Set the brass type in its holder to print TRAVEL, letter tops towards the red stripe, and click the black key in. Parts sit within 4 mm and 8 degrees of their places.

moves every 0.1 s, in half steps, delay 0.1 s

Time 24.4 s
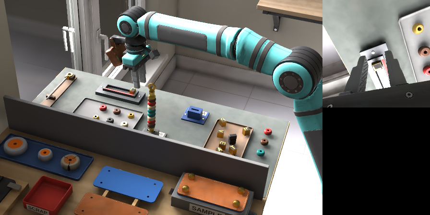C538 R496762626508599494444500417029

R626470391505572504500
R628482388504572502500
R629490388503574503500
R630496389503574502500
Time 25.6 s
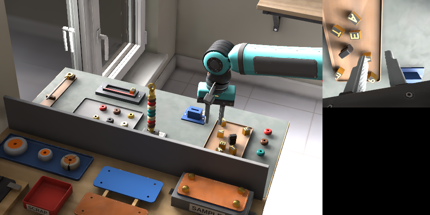C538 R554766575499600499402499522029

R527532476499518498500
R512518490
R505506496500502500500
hold
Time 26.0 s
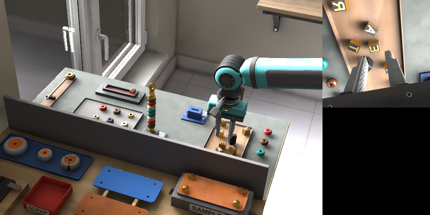C538 R559771571500600500405500533029

hold
hold
R502516499
R502532499
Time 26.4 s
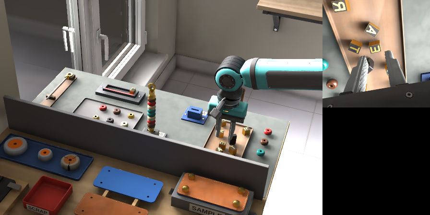C538 R559772571500600500405500532029

R502540499
R502536499
R502522499
R502510499500502500500
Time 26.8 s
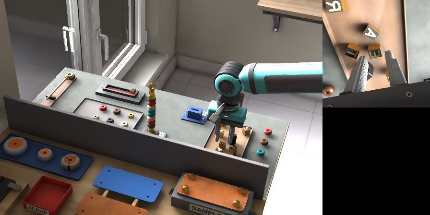C538 R559778571500600500405500532029

hold
hold
hold
R502498499500500500483
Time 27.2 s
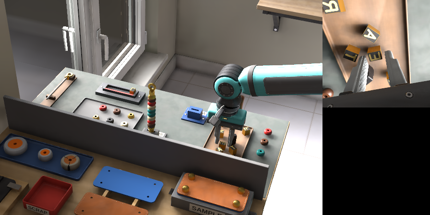C538 R559779571500600500406500533029

hold
hold
hold
R502494499500500500492
R502474499
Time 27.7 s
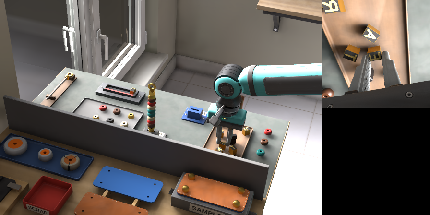C538 R559779571500600500406500533019

R500452500
R498432501500498500500
R494424506500494500500
R472426523500482500500
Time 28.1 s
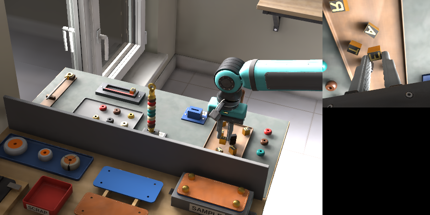C538 R559770571500600500405500532019

R449434543500468500500
R419442568500452500500
R398446585500442500500
R384456598500436502500
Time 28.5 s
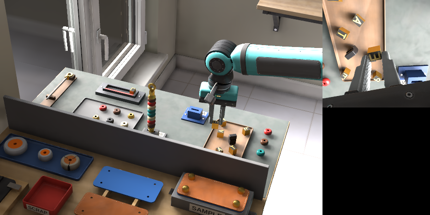C538 R548760580500600500401500510019

R378466603500432502500
R375478606500432502500
R373486606502432502500
R371492607502432500500
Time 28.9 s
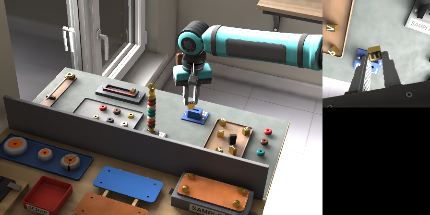C538 R528756597500600499404500473019

R372496607502430501500
R371502606500430500500
R373508606499430502500
R373518606499432502500
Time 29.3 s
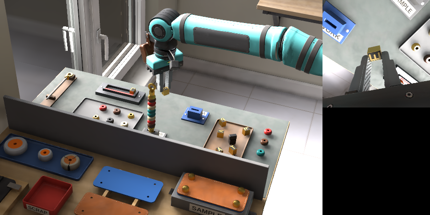C538 R507756614501600499421500438019

R375526605500432503500
R381540599501434501500
R390548590501436502500
R414548572501448502500
